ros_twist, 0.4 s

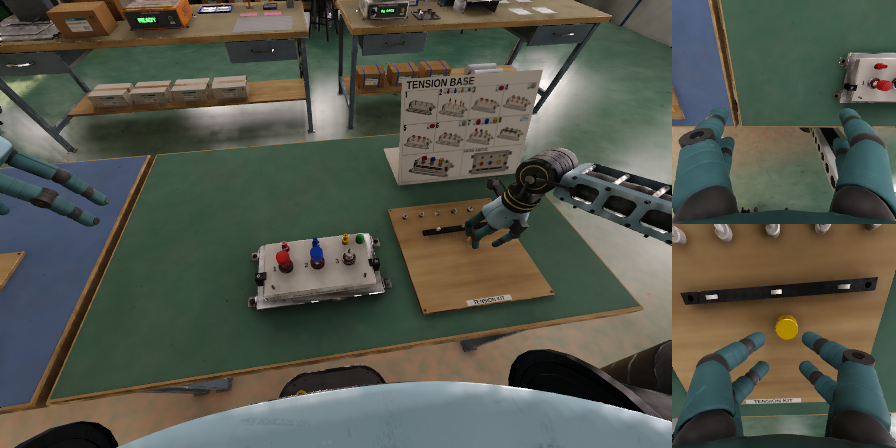R 399 -421 52, 0 1 -100, -4 -100 -1, 37, tips 19 -26 132, 19 27 131, -19 25 131, -19 -25 131. L 378 361 311, 0 0 -100, 0 -100 0, 112, tips 19 66 131, 19 -66 131, -19 -66 131, -19 66 131. Base. Camera 124 -10 570, 57 -8 -81, -13 -99 0

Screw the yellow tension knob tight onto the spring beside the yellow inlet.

right_twist: {linear: {x: 0.000, y: -0.002, z: -0.003}, angular: {x: 0.00, y: 0.00, z: 0.01}}
right_gripper: {position: 0.037}
right_thumb: {thumb_x: 0.000, thumb_y: 0.000, thumb_z: 0.000}
right_index: {index_x: 0.000, index_y: 0.000, index_z: 0.000}
right_middle: {middle_x: 0.000, middle_y: 0.000, middle_z: 0.000}
right_ring: {ring_x: 0.000, ring_y: 0.000, ring_z: 0.000}
left_twist: {linear: {x: 0.000, y: 0.000, z: 0.000}, angular: {x: 0.00, y: 0.00, z: 0.00}}
left_gripper: {position: 0.112}
left_thumb: {thumb_x: 0.000, thumb_y: 0.000, thumb_z: 0.000}
left_index: {index_x: 0.000, index_y: 0.000, index_z: 0.000}
left_middle: {middle_x: 0.000, middle_y: 0.000, middle_z: 0.000}
left_ring: {ring_x: 0.000, ring_y: 0.000, ring_z: 0.000}
cmd_vel: {linear: {x: 0.000, y: 0.000}, angular: {z: 0.000}}
